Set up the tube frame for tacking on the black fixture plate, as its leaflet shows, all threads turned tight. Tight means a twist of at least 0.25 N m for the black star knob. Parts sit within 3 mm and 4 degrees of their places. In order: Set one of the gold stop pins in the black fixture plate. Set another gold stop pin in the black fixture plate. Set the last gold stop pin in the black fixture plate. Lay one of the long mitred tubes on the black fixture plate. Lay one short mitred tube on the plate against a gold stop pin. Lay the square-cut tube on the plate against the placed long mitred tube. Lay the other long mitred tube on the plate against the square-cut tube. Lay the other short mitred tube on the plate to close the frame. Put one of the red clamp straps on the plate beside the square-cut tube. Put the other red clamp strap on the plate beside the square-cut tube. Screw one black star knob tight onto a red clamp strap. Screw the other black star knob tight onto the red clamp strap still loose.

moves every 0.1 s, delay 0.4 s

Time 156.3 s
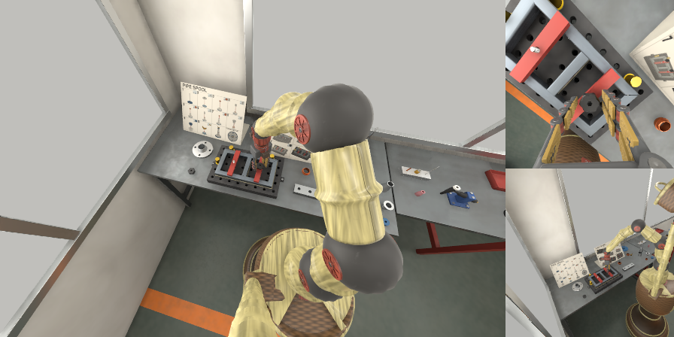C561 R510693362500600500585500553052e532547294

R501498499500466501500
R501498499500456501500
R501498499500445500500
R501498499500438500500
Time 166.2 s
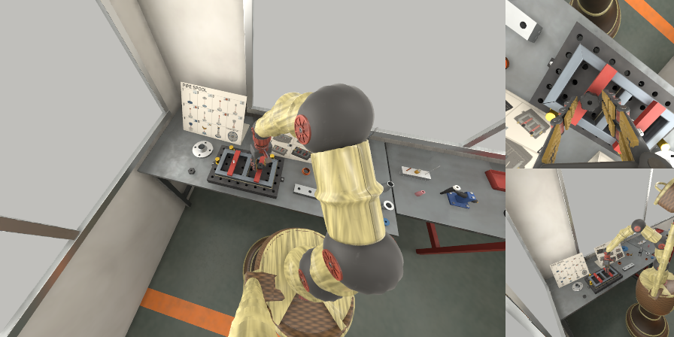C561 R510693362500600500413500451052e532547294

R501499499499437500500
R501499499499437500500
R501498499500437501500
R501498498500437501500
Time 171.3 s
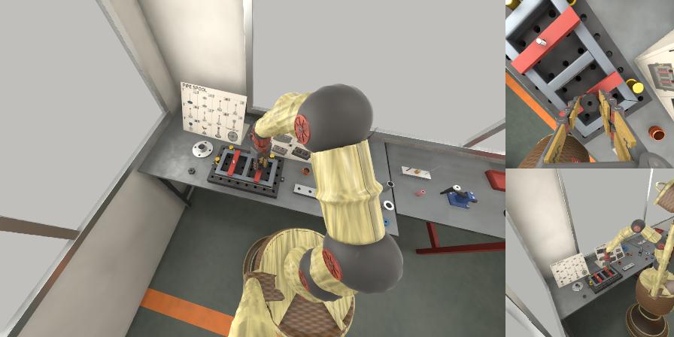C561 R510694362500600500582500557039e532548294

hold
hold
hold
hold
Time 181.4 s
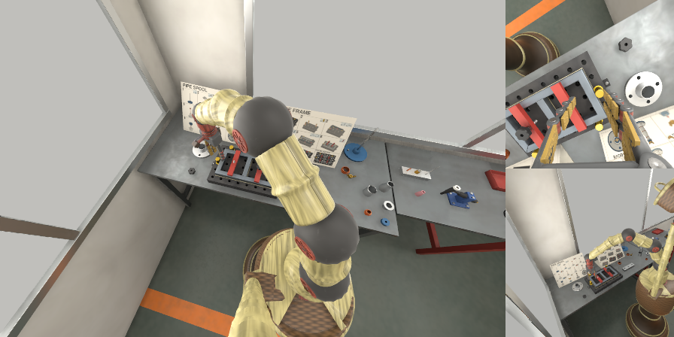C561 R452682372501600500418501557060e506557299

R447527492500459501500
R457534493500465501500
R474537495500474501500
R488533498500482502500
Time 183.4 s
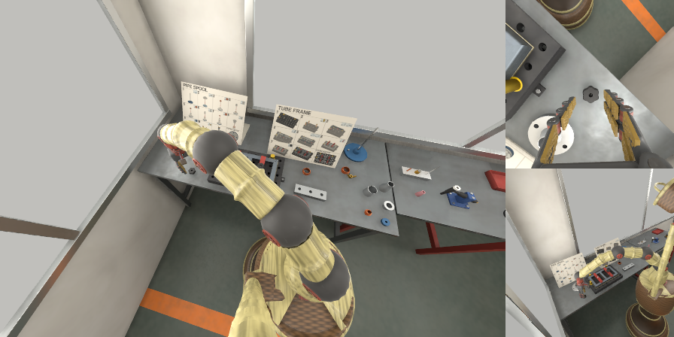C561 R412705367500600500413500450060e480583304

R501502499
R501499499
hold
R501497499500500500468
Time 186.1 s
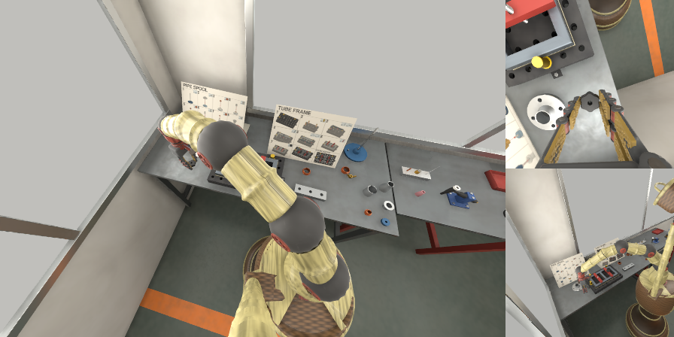C561 R419691366499600500453500412039e487571301

R536495502500455500500
R536496503500455500500
R536497503500455500500
R537498503500456499500
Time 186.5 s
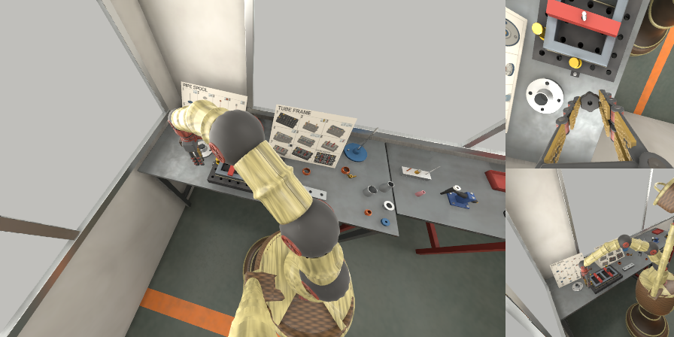C561 R433685368500600500514500401039e495563300

R538498502500456499500
R540498502500455500500
R542499503500456500500
R543500503500459500500
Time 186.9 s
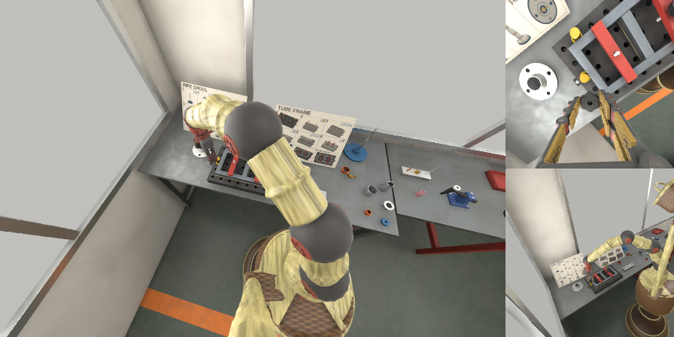C561 R447684369499600500570500429039e503559299

R538502503500468500500
R529504502500478500500
R517507500500489499500
R507507499500496499500
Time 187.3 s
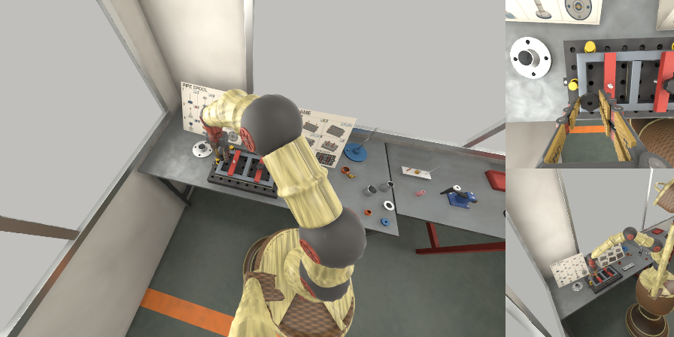C561 R463684371500600500599500483039e511555299

hold
hold
R501497499
hold
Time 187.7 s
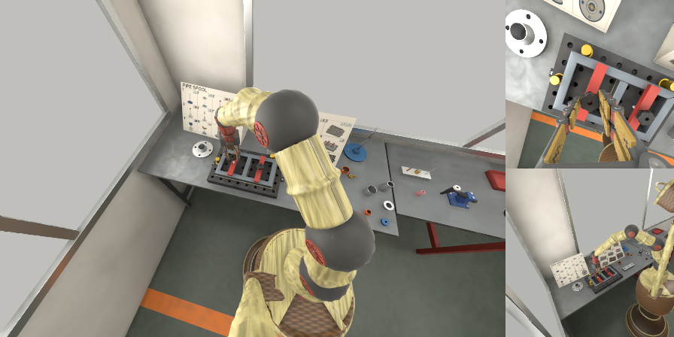C561 R474687372500600500599501517039e516553299

hold
hold
hold
hold
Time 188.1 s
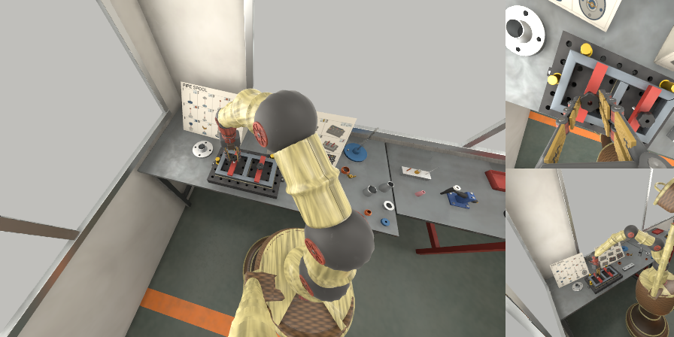C561 R475688372500600500598500517039e516554300

R500499499
R500500499
R500501498
R501503498
R501504498
R501504499
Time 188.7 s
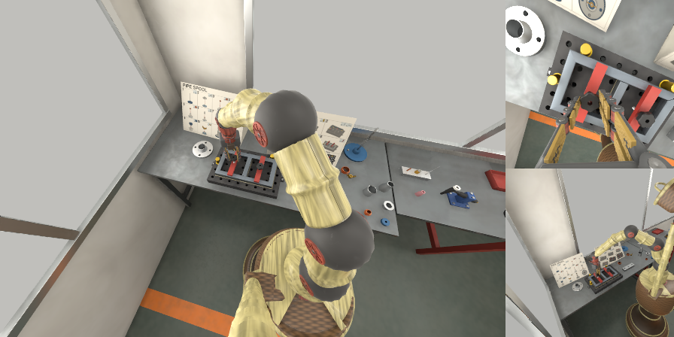C561 R475688372500600500599500517039e516554300

R501503499
R501504499
R501505499
R501507499
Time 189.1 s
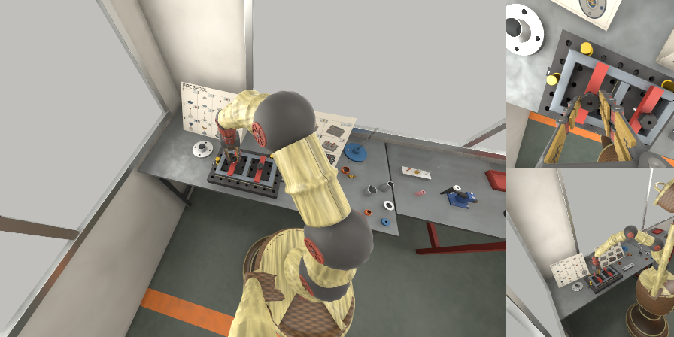C561 R474690372500600500599500517039e515555300

R501504499
R501498499
hold
hold
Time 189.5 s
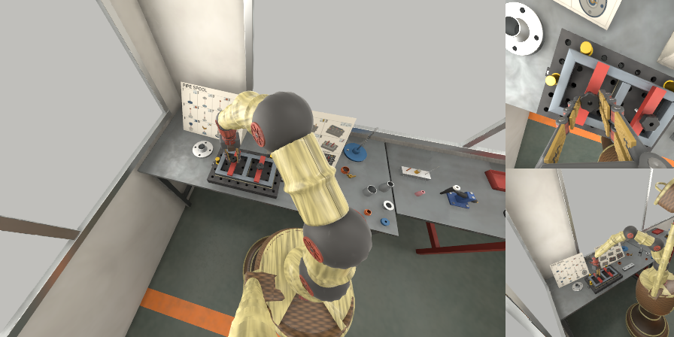C561 R474692372500600500599500517039e514556302

hold
hold
hold
R500499500501524500500
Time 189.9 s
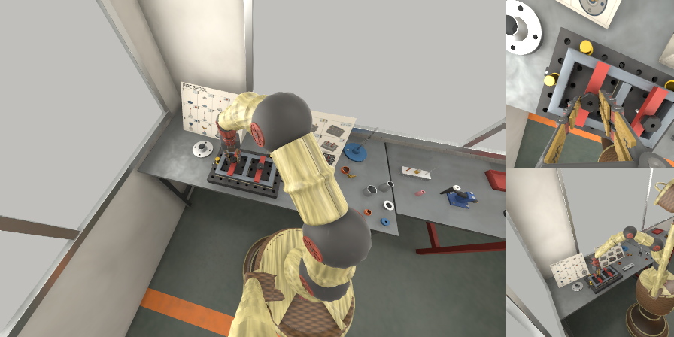C561 R474692372500600500599500517039e514556302

R500499500501549500500
R500499500501562501500
R500499500500563500500
R500499500500563500500
R500499500501563500500
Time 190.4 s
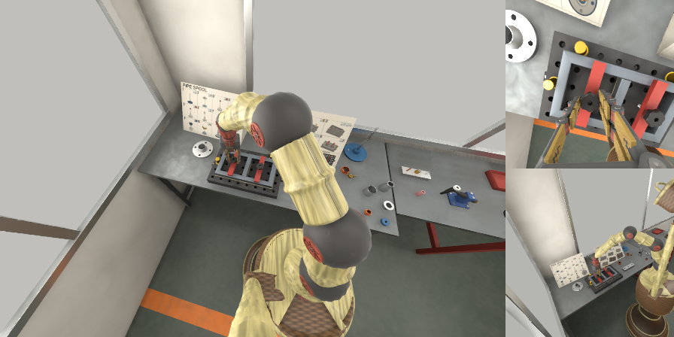C561 R474692372500600500600500497039e514556301

R500499500501563500500
R500499500500563500500
R500499500500563500500
R500499500501563500500
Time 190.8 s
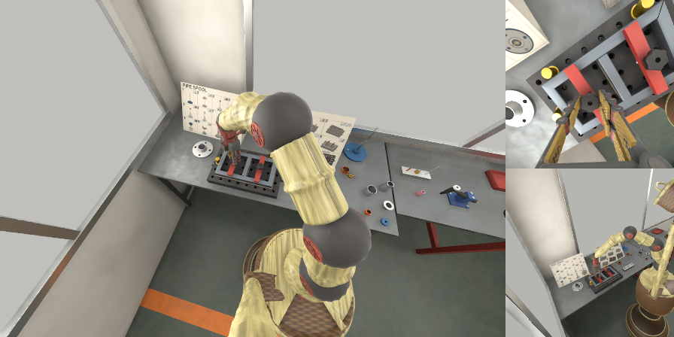C561 R474692372500600500561500421039e514556302

R500499500500562500500
R500499500500562500500
R500499500501563500500
R500499500501563500500
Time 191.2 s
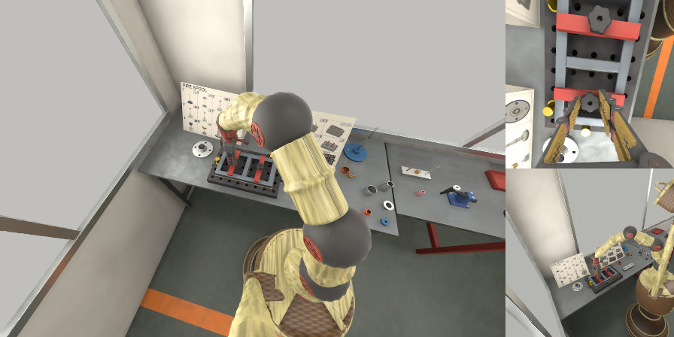C561 R474693372500600500479500402039e514556302

R500499500501563500500
R500499500501563499500
R500499500500563499500
R500499500500563499500
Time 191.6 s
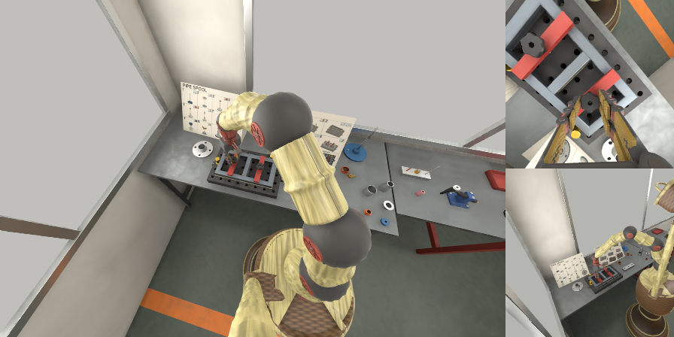C561 R474693372500600500411499454039e514556302

R500499500501563500500
R500499500501563499500
R500499500500563499500
R500499500500563500500
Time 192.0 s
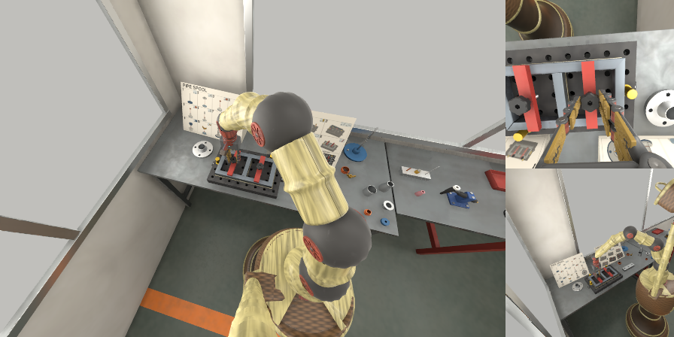C561 R474693372499600499408500538039e514556302

R500499500500563500500
R500499500500563500500
R500499500500563500500
R500499500500559500513
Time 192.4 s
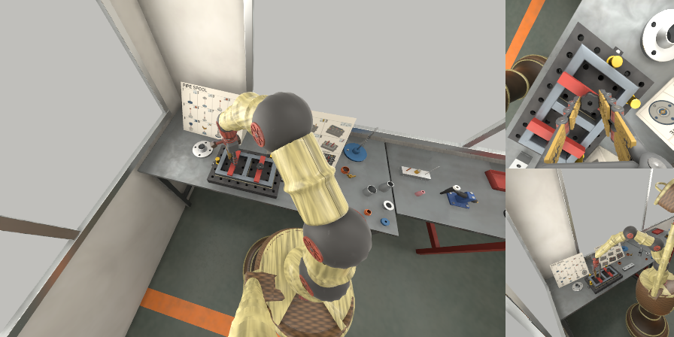C561 R474693372500600500470500596039e514556302

R500499500500538500500
R500499500500516500500
hold
hold
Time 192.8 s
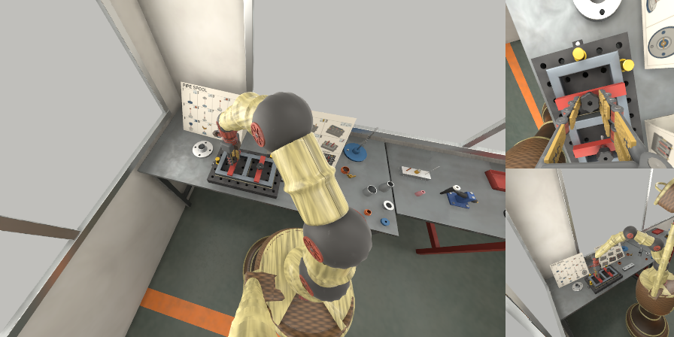C561 R474693372499600500554500584039e514556302

hold
hold
hold
hold
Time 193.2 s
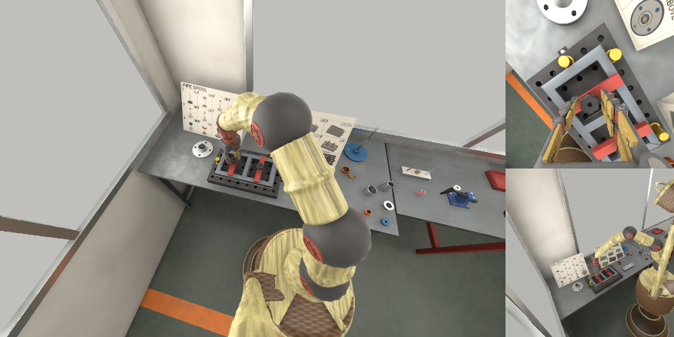C561 R474693372500600500573500569052e515556301

R501498499500487500500
R501498499500475500500
R501497499500469500500
R501497499500466500500
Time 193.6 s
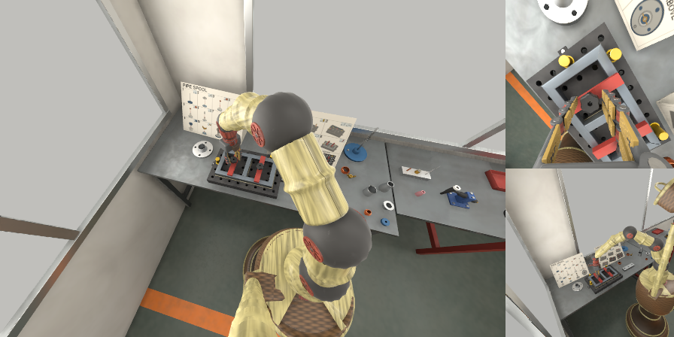C561 R474693372499600500572500569052e515556301

R501498499500456501500
R501498499500445501500
R501498499500438500500
R501498499500437500500
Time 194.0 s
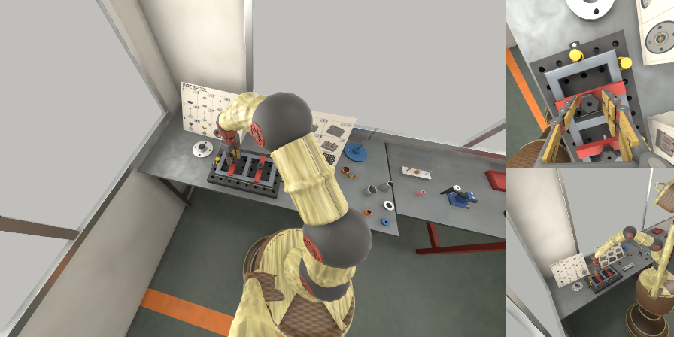C561 R474693372500600500546500589052e515556301

R501499499500437500500
R501499499500437501500
R501498499500437501500
R501498499500437501500
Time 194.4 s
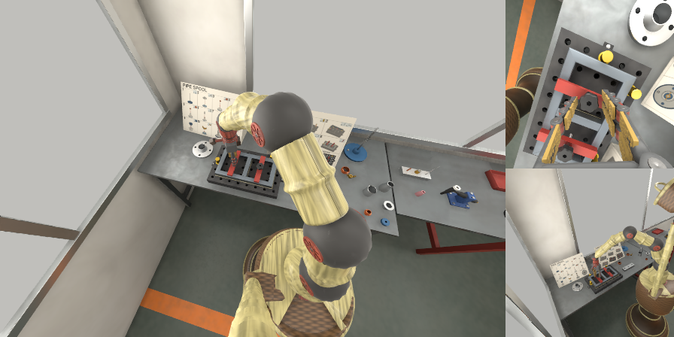C561 R474693372500600500471500596052e515556301

R501498499500437500500
R501498499500436500500
R501498499500436500500
R501498499500437501500
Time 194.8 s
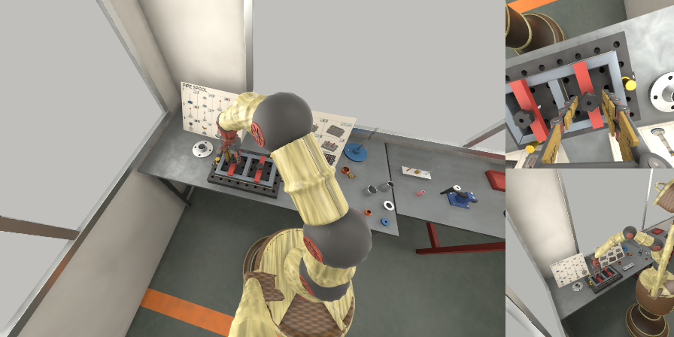C561 R474693372499600500407500538052e515556301

R501498499500437501500
R501498499500437500500
R501498499501437500500
R501498499500437500500
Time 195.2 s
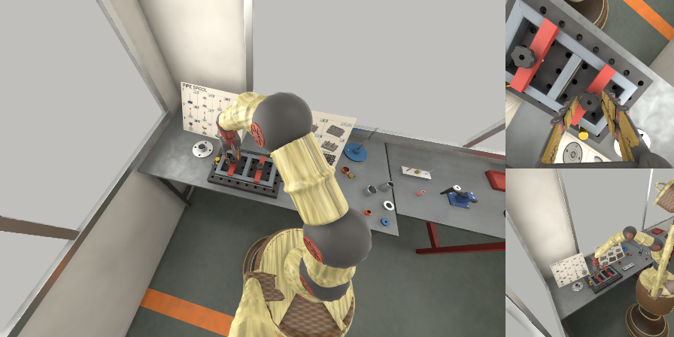C561 R474693372500600500413500452052e515556301

R501498498500437501500
R501498499500437501500
R501499499500437501500
R501498499500437500500
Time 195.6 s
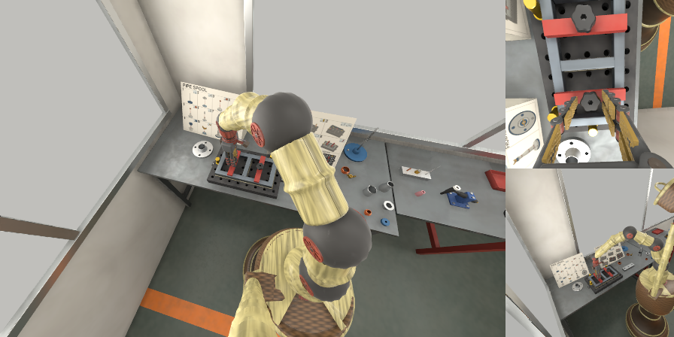C561 R474693372500600500482500402052e515556301

R501498499500437500500
R501498499501436500500
R501498499500436501500
R501498498500441501460
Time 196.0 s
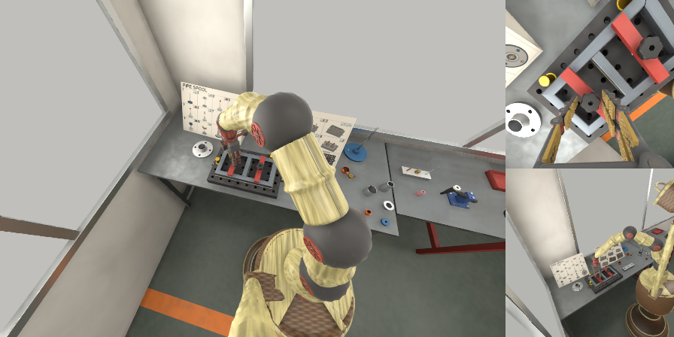C561 R474693372499600500565500424052e515556301

R501498499500462501460
R501499499500484500460
R501498499
R501498499500500500460
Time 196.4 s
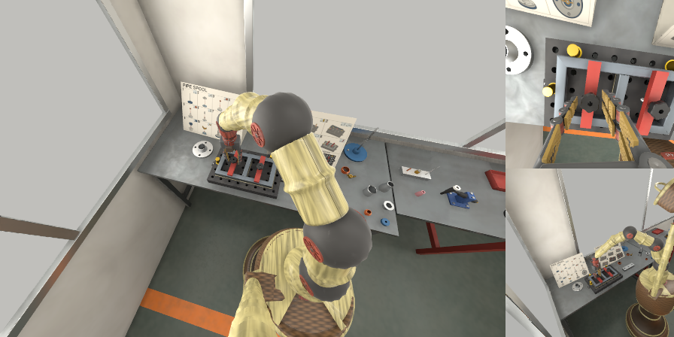C561 R474693372500600500600500503052e515556301

R501498499500501500490
R501498499500501500490
R501498498500500500490
hold
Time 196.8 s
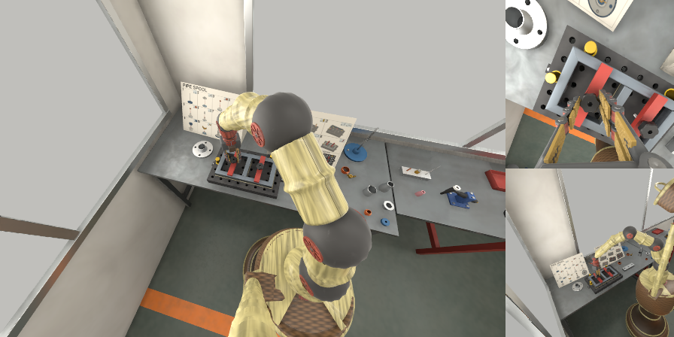C561 R474693372500600500597500526040e515556301

hold
hold
hold
R501498499500525500500
R501498499500550500500
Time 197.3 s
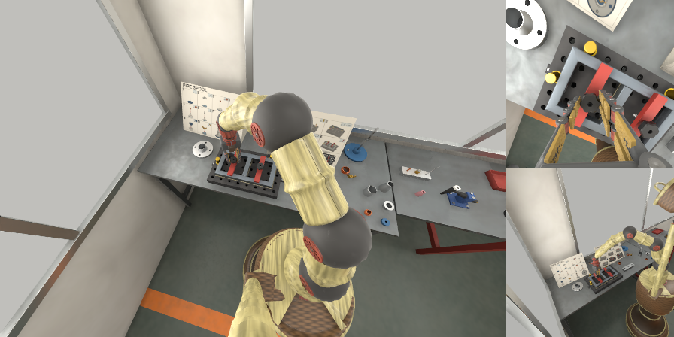C561 R474693372500600500597500526039e515556301

R501498498500563500500
R500498498500563500500
R500498498500563499500
R500498499500563499500
R500498499500563500500
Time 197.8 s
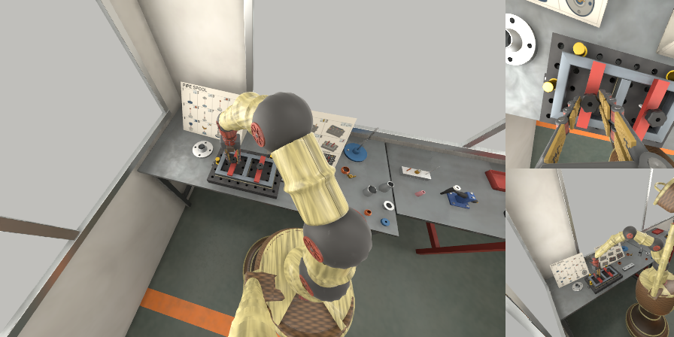C561 R474693372500600500600500493039e515556301

R499498499500564500500
R499498499500564500500
R499498500500564500500
R499498500500563501500
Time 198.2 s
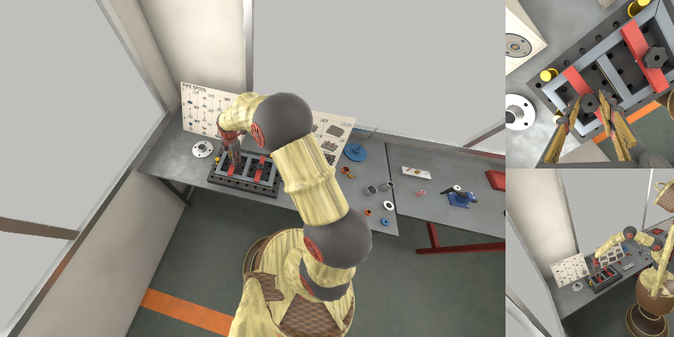C561 R474693372500600500558500419039e514556301

R499498500501563500500
R499498500501563500500
R499498501501564500500
R499498501501564500500
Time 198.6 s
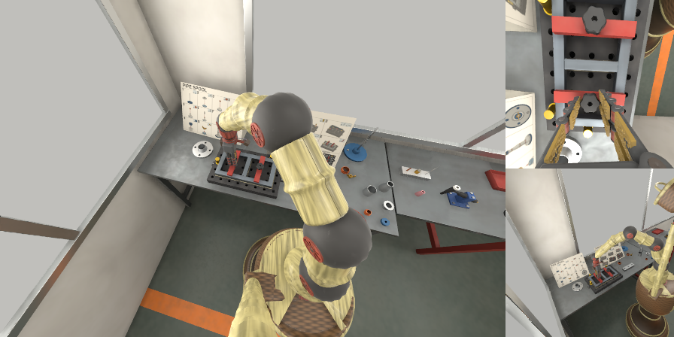C561 R474693372500600500473500404039e514556301

R499498501501564500500
R499498501501563500500
R500498501501563500500
R500498501501564499500
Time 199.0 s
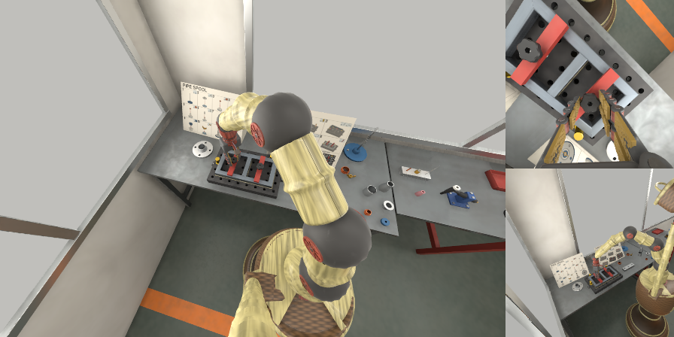C561 R474693372500600499408500460039e514556302

R500498501501564499500
R501498501501563499500
R501498501500563500500
R501498501500564500500
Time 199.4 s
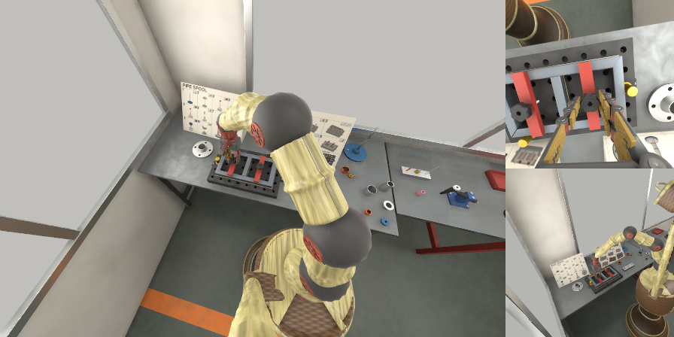C561 R474693372499600499411500546039e514556302

R501498501500564500500
R501498501500563499500
R501498500500559499513
R501498500500539499500
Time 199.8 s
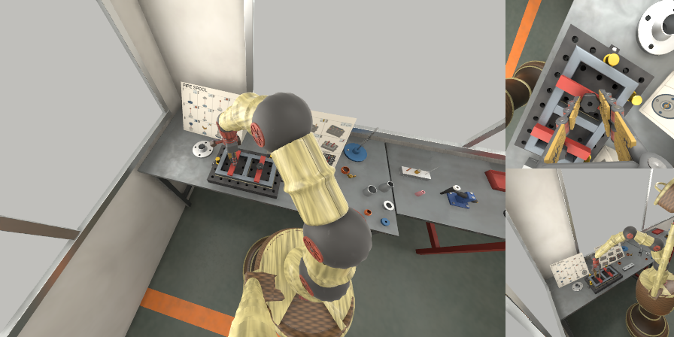C561 R474693372500600500480500598039e515556302

hold
R501498500501503500500
R501498499
hold
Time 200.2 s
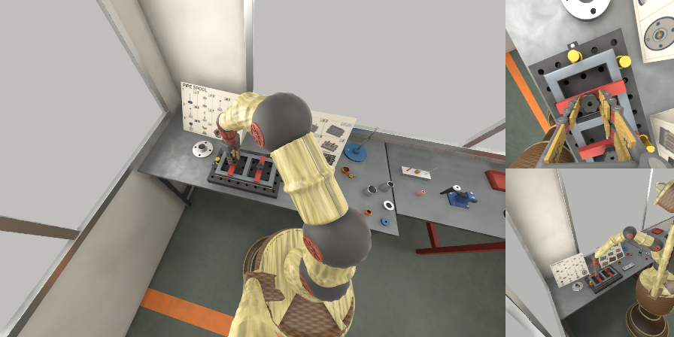C561 R474693372500600500562501578039e515556302

hold
hold
R501498499500475500500
R501498499500451500500
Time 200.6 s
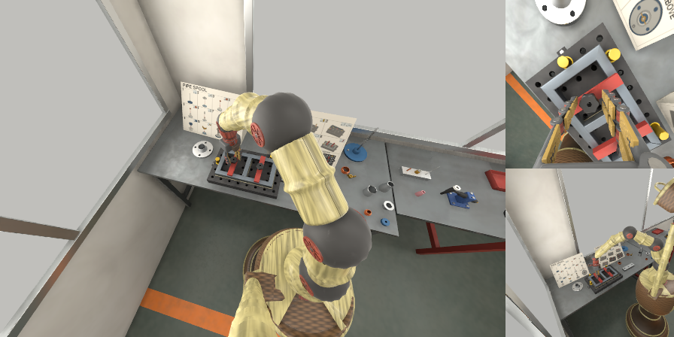C561 R474693372500600500573500568052e515556301

R501498499500438500500
R501498499500437500500
R501498499500437501500
R501498499499437501500
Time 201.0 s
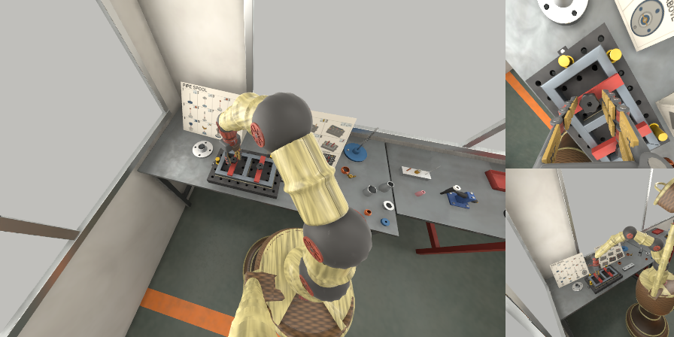C561 R474693372500600500565500576052e515556301

R501498499500437500500
R501498499500436500500
R501498498500436500500
R501498499500437500500
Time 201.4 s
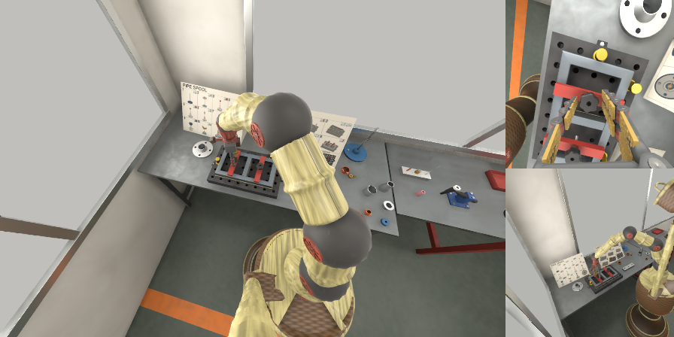C561 R474693372500600500484500599052e515556301

R501498499500437501500
R501498499500437501500
R501498499500437500500
R501498499500436500500
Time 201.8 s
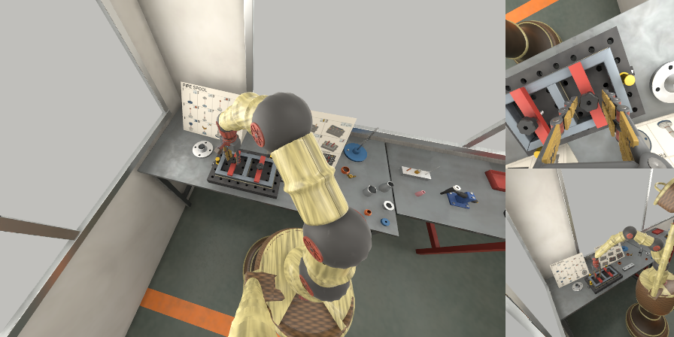C561 R474693372500600500413500549052e515556301

R501499499500436500500
R501499499500437501500
R501498498500437501500
R501498499500437500500
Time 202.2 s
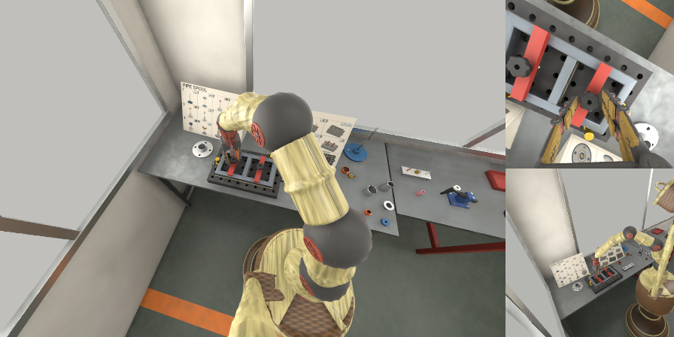C561 R474693372500600500407500464052e515556301

R501498499501436500500
R501498499500436500500
R501498498500437501500
R501498499500437501500
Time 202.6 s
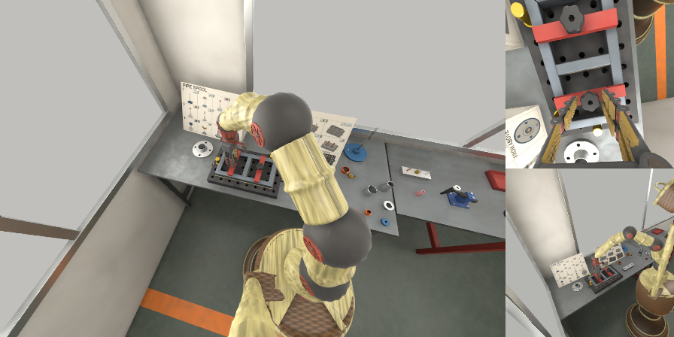C561 R474693372499600500470499405052e515556301

R501498499500437501500
R501498499500437500500
R501498499500437500500
R501498499500440500460
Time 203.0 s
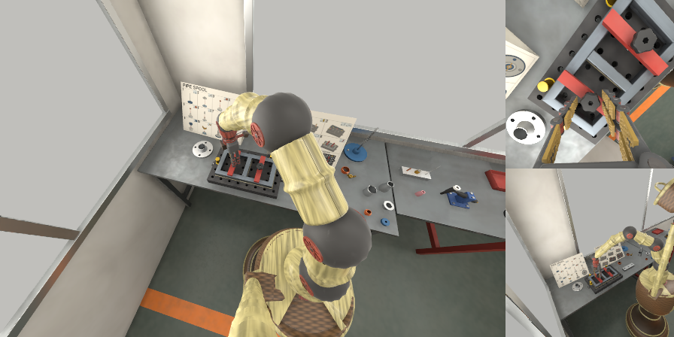C561 R474693372500600500555500417052e515556301

R501498499500461501460
R501498498500484501460
hold
R501498499501500500460
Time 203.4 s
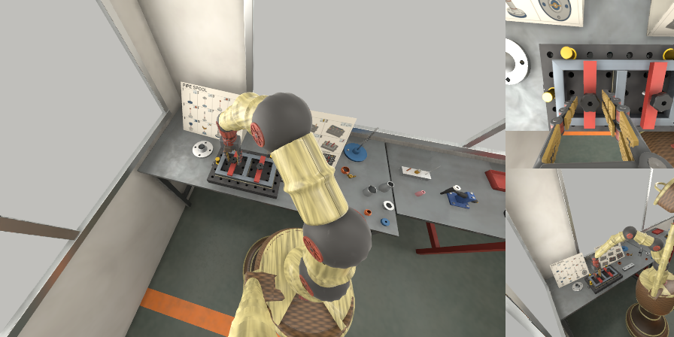C561 R474693372500600500600500490052e514556302

R501499499500500500460
R501499499500500500490
R501499499500501500490
R501499499500500500490
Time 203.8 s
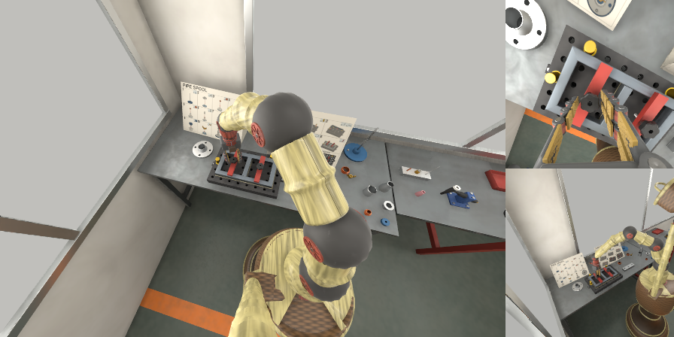C561 R474693372499600500597501525045e515556301

R501499499500500500500
hold
hold
hold
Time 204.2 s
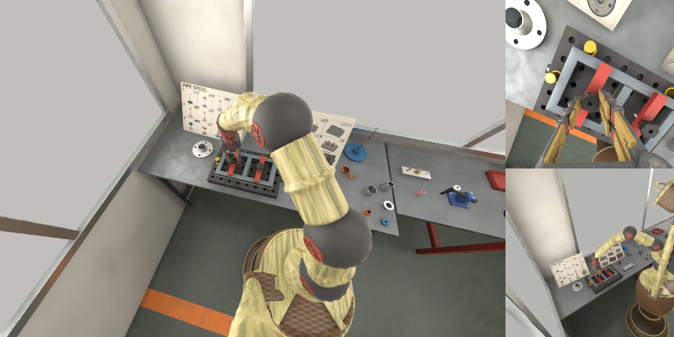C561 R474693372500600500597501525039e515556301

hold
R501499499500525500500
R501499499500550500500
R501499499500563499500
R501499499500563499500
R500499499500563499500
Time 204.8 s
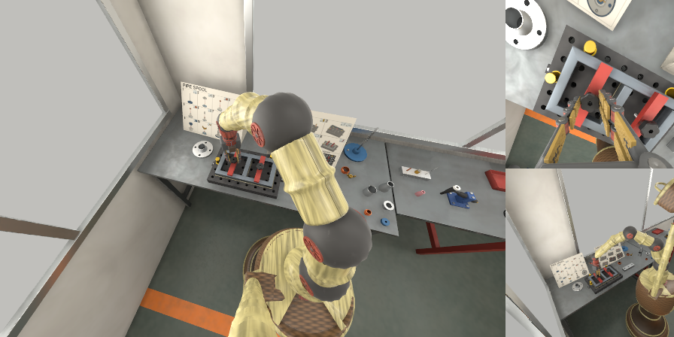C561 R474693372500600500597501525039e515556302

R500499499500563499500
R500499499500564499500
R500499499500564500500
R500499499500564500500
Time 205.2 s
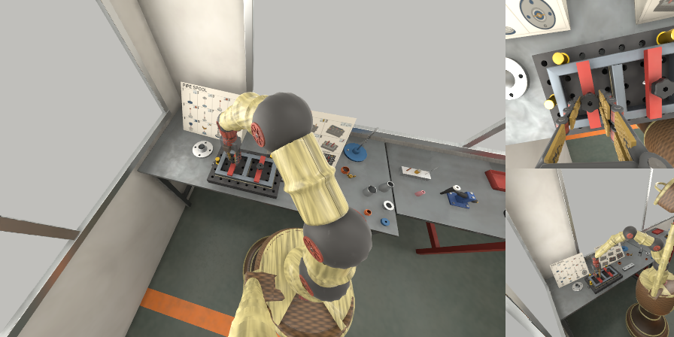C561 R474693372499600500587500451039e515556302

R499499500500563500500
R499499500500563500500
R499499500500563500500
R499499500501564500500
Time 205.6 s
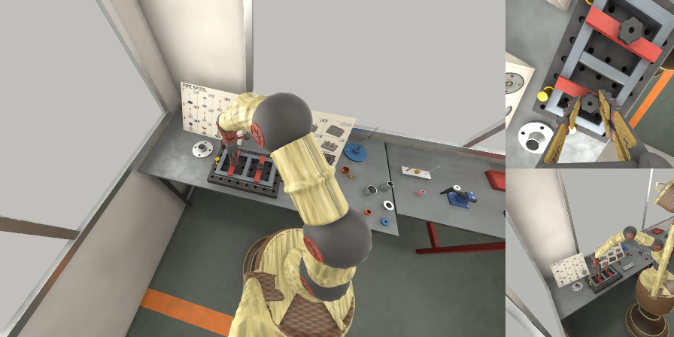C561 R474693372500600500516500401039e514556302

R499499500501564500500
R499499501501564500500
R500499501501563500500
R500499501501563500500
